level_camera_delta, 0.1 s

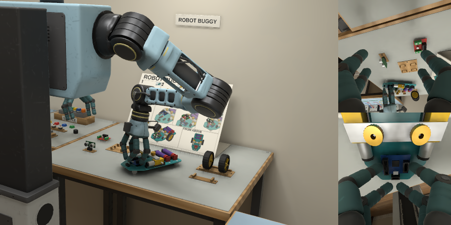R -105 488 1223, -15 98 -14, 60 -2 -80, 40, tips 18 -26 130, 19 31 131, -19 10 126, -19 -11 126. L -341 418 1504, 27 93 -25, 68 0 73, 85, tips 19 50 131, 19 -51 131, -19 -51 132, -19 51 131. Base. Camera 534, 1 25 97, 100 -4 0

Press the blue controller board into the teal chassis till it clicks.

R500498499500500500543t501472500i500523500m500536505r500465505 L526516502506546504481t500489500i500511500m500510500r500489500
